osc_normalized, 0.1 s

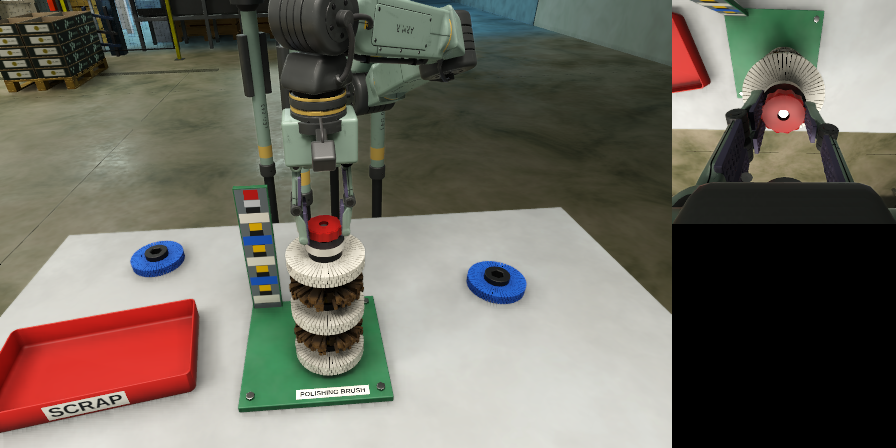R 657 -426 267, 0 0 -100, 51 86 0, 41. Base. Camera 1049 -675 563, -69 47 -54, 58 82 -3

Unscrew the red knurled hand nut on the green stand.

[0.000, 0.002, 0.001, 0.000, 0.000, 0.339, 0.46, 0.000, 0.000, 0.000]
